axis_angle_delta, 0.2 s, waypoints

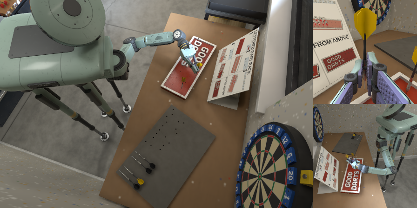R 690 -5 132, 29 -94 -18, -95 -30 1, 5. Base. Camera 406 -584 1096, 2 37 -93, 99 -11 -3

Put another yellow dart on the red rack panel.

position: -5.5 -0.7 -2.9; rotation: -0.01 0.04 -1.00 9.3; gripper: 0.0
base: 0.0 0.0 0.0
